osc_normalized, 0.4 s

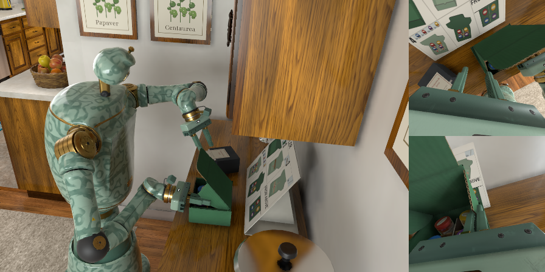R 523 -171 93, 100 0 -9, 0 -100 -5, 2. L 483 21 206, 46 -14 -88, -62 -76 -20, 40. Base. Camera 632 -1121 859, -12 88 -47, 99 16 4

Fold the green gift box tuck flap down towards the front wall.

[0.000, 0.000, 0.000, 0.000, 0.000, 0.000, 1.00, 0.138, -0.240, 0.238, 0.392, 0.199, -0.564, 0.01, 0.000, 0.000, 0.000]
